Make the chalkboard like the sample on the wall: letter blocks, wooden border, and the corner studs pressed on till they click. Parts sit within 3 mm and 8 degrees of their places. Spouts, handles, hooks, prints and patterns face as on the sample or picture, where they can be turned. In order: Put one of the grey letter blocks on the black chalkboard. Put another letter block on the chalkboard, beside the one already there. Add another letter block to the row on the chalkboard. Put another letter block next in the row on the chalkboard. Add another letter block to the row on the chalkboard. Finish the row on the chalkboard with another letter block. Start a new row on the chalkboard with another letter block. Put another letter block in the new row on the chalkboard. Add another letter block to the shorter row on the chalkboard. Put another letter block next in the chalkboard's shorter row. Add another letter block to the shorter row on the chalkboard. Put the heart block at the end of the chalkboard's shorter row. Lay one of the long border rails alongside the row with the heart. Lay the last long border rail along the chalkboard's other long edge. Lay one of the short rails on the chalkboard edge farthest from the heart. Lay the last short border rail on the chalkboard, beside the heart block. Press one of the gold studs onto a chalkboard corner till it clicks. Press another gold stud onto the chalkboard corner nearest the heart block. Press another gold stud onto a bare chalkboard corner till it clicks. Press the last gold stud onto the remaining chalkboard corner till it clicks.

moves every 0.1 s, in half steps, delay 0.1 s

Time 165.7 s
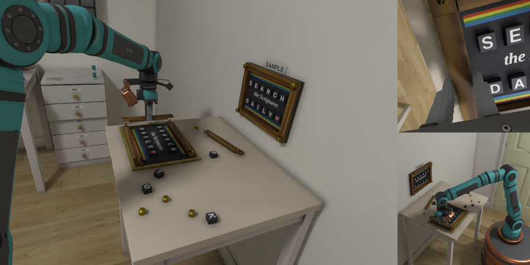C526 R458601482500600499539500408024

hold
R499504497502498501500
R499514497
R499522497
R499528497
R499530497
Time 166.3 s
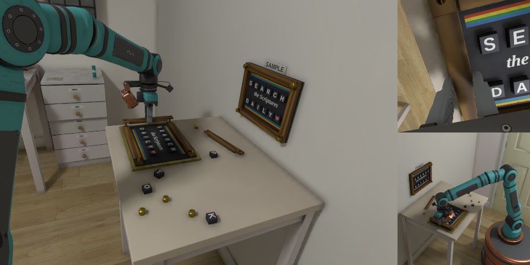C526 R458603482500600500540500409024

R499530497
R499522497
hold
hold
R498500499500500500500
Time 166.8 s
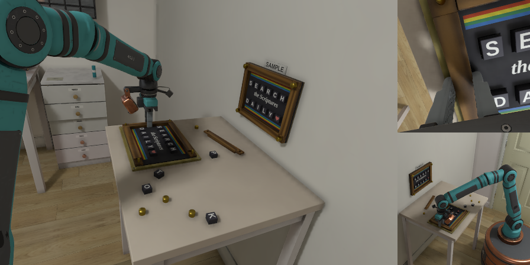C526 R458608482500600500540500409024

hold
hold
R499498497
R499496497500500500512
hold
hold
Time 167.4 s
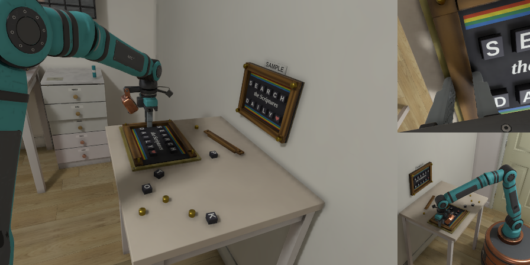C526 R458608482500600500540500409032

hold
R499492497
R499474497
R504456495500502500500
R524450491500516500500
R548458484500530500500
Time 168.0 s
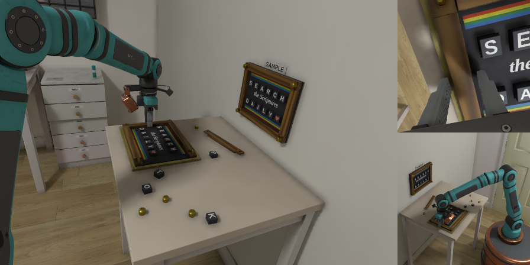C526 R458606482500600500540500408036

R577474478500542500500
R593482475500548500500
R603488471501550498500
R605492471500552498500
R606496469500550498500
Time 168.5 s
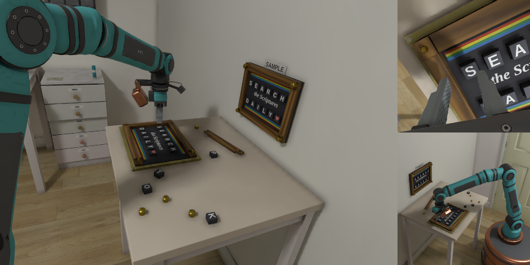C526 R472600478500600500516500401036

R607498470500550500500
R609498469500550500500
R609496469500550500500
R607496470500552498500
R606494469500550498500
